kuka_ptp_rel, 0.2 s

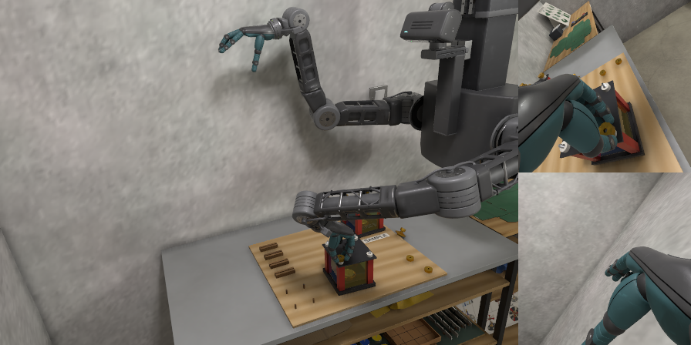R joints 88 14 -10 81 11 -94 8, 666 -286 709, 59 -6 -80, 80 -7 59, 96, tips 15 -12 123, 21 106 124, 4 106 125, -13 107 122. L joints 86 15 -102 60 123 -98 -127, 520 77 144, 2 0 -100, 99 17 2, 17, tips 16 -30 124, 24 -60 125, 6 -62 125, -11 -43 55. Torso joints 357. Base. Camera 971 881 830, -25 -88 -39, -94 31 -10

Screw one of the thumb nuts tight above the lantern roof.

R: PTP_REL {A1 0.29, A2 -0.04, A3 -0.03, A4 -0.28, A5 0.00, A6 -0.01, A7 -0.04}
L: PTP_REL {A1 1.54, A2 -5.00, A3 -3.16, A4 -1.66, A5 -5.77, A6 -6.70, A7 -18.02}
L: GRIP(1.4)
L: SET_thumb({thumb_x -1.3, thumb_y 0.0, thumb_z 0.0})
SET_torso({t1 -1.7})
